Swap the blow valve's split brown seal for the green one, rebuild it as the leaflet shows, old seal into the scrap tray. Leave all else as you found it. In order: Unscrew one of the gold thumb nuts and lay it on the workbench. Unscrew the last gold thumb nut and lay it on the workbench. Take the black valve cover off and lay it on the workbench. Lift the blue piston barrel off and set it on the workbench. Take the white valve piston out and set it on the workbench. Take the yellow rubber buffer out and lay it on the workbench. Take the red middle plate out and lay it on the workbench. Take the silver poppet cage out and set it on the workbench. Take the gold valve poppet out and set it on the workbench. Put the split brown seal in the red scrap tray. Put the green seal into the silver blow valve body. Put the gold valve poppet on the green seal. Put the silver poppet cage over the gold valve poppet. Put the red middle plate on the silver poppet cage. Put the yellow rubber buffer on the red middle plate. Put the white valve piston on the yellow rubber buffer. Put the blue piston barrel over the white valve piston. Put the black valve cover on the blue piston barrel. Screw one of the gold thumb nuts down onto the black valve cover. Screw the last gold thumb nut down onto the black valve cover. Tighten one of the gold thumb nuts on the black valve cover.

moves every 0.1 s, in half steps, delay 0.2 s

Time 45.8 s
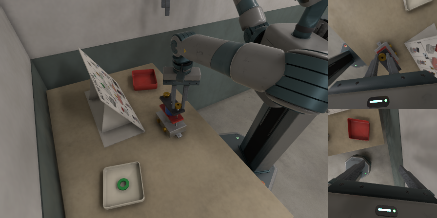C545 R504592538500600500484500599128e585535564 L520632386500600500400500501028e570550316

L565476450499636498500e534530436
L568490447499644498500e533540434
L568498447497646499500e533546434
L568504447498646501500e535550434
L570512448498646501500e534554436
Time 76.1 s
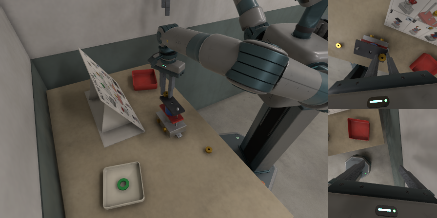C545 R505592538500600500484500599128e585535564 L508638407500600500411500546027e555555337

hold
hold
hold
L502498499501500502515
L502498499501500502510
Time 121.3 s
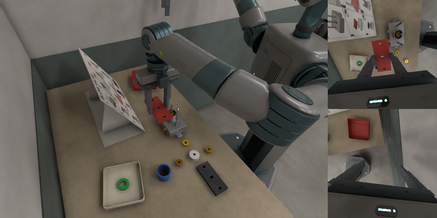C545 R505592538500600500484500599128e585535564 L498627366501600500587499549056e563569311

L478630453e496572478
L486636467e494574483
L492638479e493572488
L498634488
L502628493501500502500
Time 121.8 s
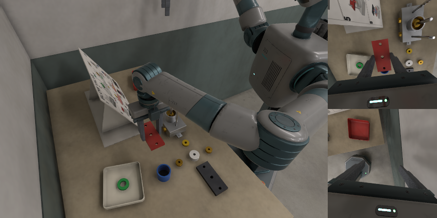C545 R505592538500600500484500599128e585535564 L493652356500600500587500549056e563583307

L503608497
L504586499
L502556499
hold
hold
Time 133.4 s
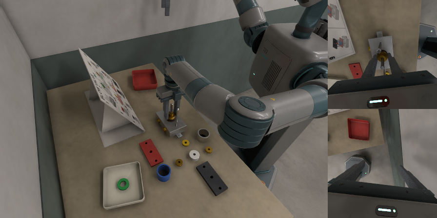C545 R504592538500600500484500599128e585535564 L514658396500600499587500549039e554580321

L502356495e522422507
L503368473
L505390445500500500500
L506426408
L509462379
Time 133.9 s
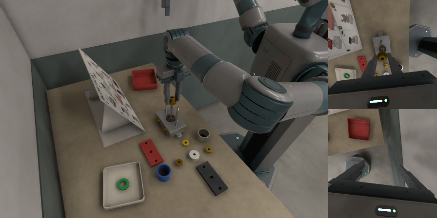C545 R505592538500600500484500599128e585535564 L514632394500600500587500549039e559566320

L510500366e558518410
L510530366e555532413
L507564382e548546422
L506590402e539560432
L506612423e525566448
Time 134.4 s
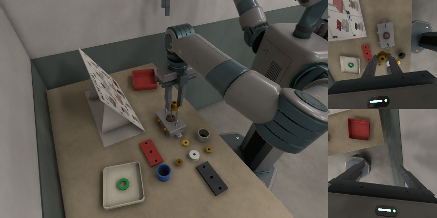C545 R505592537500600500484500599128e585535564 L515628372500600500587500549039e570569304

L505626445e515570460
L504634464e505574473
L504638477e499572481
L504632488
L504622494
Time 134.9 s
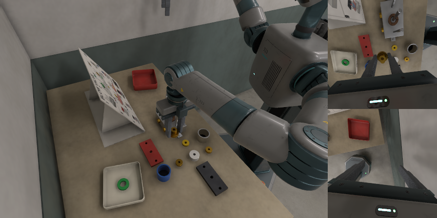C545 R505592537500600500484500599128e585535564 L516651359500600500587500549039e573583296

L504598499
L502572499
L502542499
L502520499
hold
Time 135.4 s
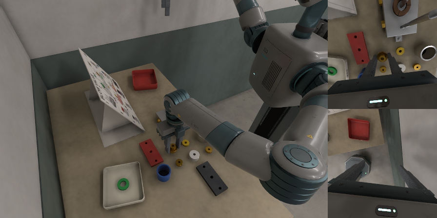C545 R504592537500600500484500599128e585535564 L516672358500600500587500549039e572593295

hold
hold
L502498499500500500517
hold
L502496499
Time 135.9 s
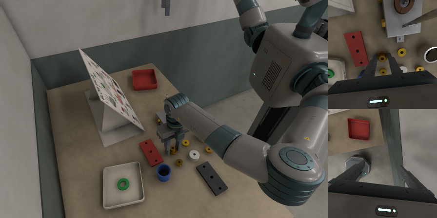C545 R505592538500600500484500599128e585535564 L516674358500600500587500549041e572593295

hold
L502492499
L502470499
L502440499
L502402499e507448502
L503376503e507434506
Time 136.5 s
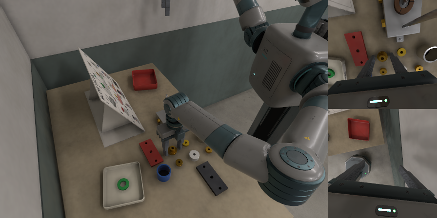C545 R505592537500600500484500599128e585535564 L516672358500600500587500549056e572592295

L503358508e506426511
L504352516e501424519
L502352529
L500358545
L500372568
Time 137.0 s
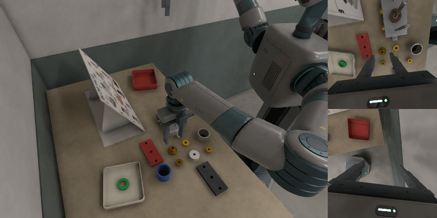C545 R505592538500600500484500599128e585535564 L516648359500600500587500549056e573578297

L498390592
L498422616e450444585
L498454633e442456596
L498488639e439474600
L497520631e439496593
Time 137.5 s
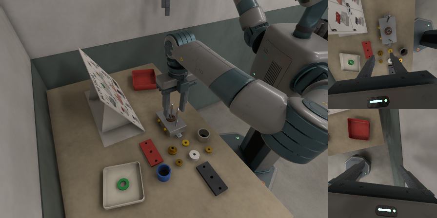C545 R505592538500600500484500599128e585535564 L515627373500600500587500549056e568568306

L499564596e449524564
L501604553e461550532
L502632523e470570507
L501644504e475582496
L503640501e479580495
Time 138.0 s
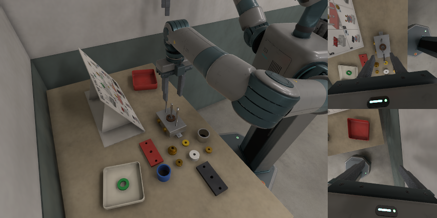C545 R505592538500600500484500599128e585535564 L514635396500600499587500549056e556569322

L504630499e483572495
L504604499e487558499
L504578499e489550500
L504546499e495530498
hold
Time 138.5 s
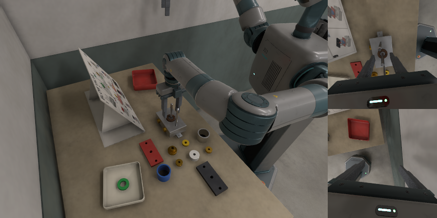C545 R504592538500600500484500599128e585535564 L514660396500600500587500549056e553582321

hold
hold
hold
L502498499500500500482
hold
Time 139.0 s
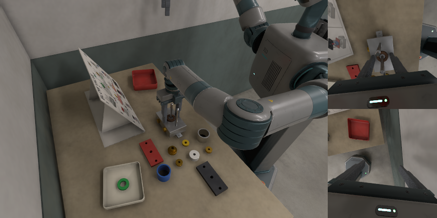C545 R505592538500600500484500599128e585535564 L514665396500600500587500549056e553584321

hold
hold
L502494499501500502495
L502470499
L501440497
L501404497
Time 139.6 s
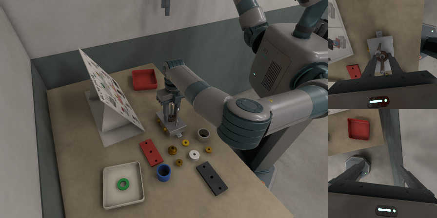C545 R505592538500600500484500599128e585535564 L514665396500600500587500549042e553584321

L501378497
L504360499e516426509
L503354501e516422515
L497360516500498500500e509424531
L488374536e498436548
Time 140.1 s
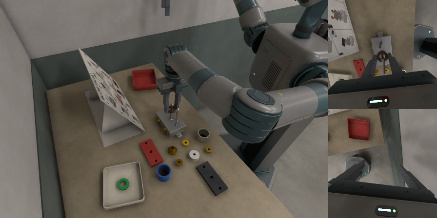C545 R505592538500600500484500599128e585535564 L514648396499600500587501549042e555575321

L473410570503496501500e479454576
L458446601503494503500e465472601
L449476621504492505500e456488617
L444494632505490507500e455500626
L443502634505490509500e458506629
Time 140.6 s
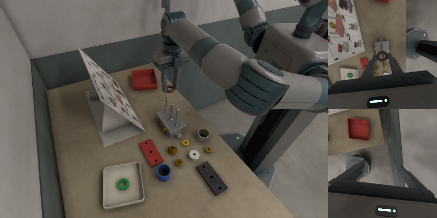C545 R505592538500600500484500599128e585535564 L509625407499600501586500551042e553562336

L443508634505490509500e464510633
L443512634505490509500
L443518634505492509500
L443524634505492509500
L442532632505492509500
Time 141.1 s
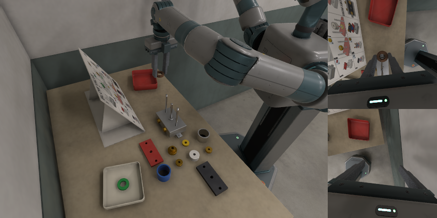C545 R505592538500600500484500599128e585535564 L498626433495600503582502556042e545564361

L444544630505490509500e490544647
L446554625505492509500e495552649
L449570615505492507500e503564642
L455586604505492507500e507572634
L463604584
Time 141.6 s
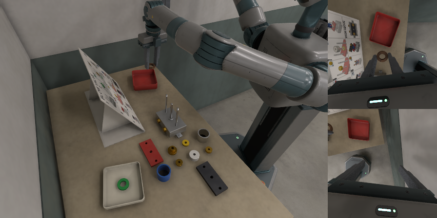C545 R504592538500600500484500599128e585535564 L487633457492600505579503561042e543570384

L472614564503496508500
L483608540502498506500
L491592521
L496560508
L500532500
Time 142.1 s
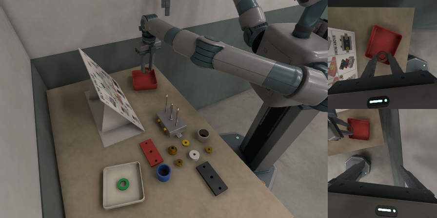C545 R504592538500600500484500599128e585534564 L480654474489599507577504564042e544587405

hold
hold
hold
hold
L504516499
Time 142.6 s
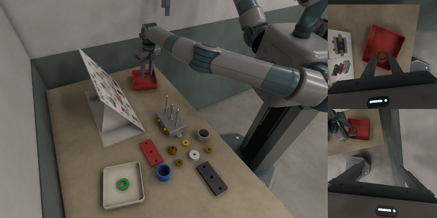C545 R505592538500600500484500599128e585534564 L479660475488599507577505564042e544590405

L504536499
L504554499
L503562497
L503556497
L503546497
hold
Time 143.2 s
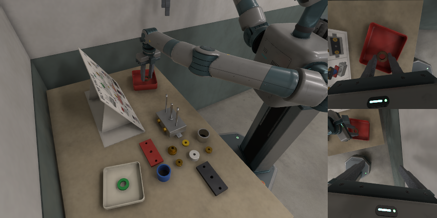C545 R505592538500600500484500599128e585535564 L479667475488599507577504564042e543594405

L503514497
Le503504509
hold
hold
hold
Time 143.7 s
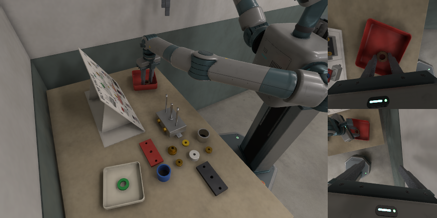C545 R505592538500600500484500599128e585535564 L479673475488599507577504564042e543597405

hold
L504496499500500500515
hold
hold
hold
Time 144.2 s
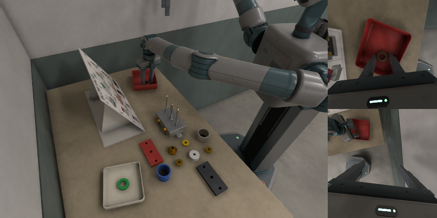C545 R505592538500600500484500599128e585535564 L479673475488599507577505564057e543597405

L503492497
L503468497
L503438497
L502400495
L503374490e509430507
L502360478
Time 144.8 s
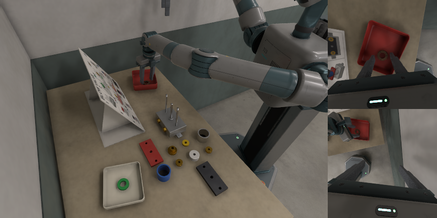C545 R504592538500600500484500599128e585535564 L479666474488599507577505564057e543593405

L501356463
L502362442499502498500
L499370423
L499382404499504498500
L498394390499504498500e499440423
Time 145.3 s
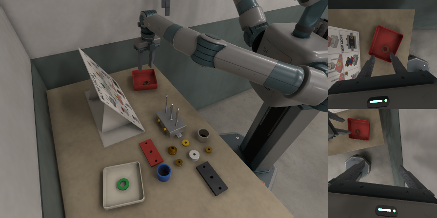C545 R505592538500600500484500599128e585534564 L479642469488599507577505564057e544580401

L497408377497504497500e501446416
L496420369497504497500e503454411
L496432363497504497500e502464408
L495442359497504497500e505472404
L495450355499506496500e505478404
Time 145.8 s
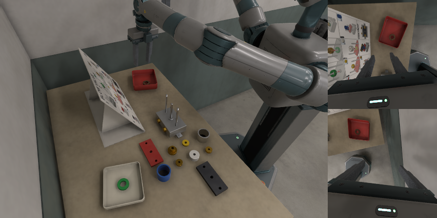C545 R505592538500600500484500599128e585535564 L477622444490599506579505561057e544566380

L494458353498506494500e508484407
L496464350
L496470350497504497500
L495474348497504497500
L494478346497506497500e515500420
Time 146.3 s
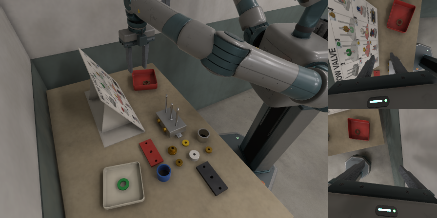C545 R505592538500600500484500599128e585534564 L476614416492600505581503558057e546563359

L494484346496506495500e518500427
L494486346
L494490346497504497500
L494492346497504497500
L494494346497506497500
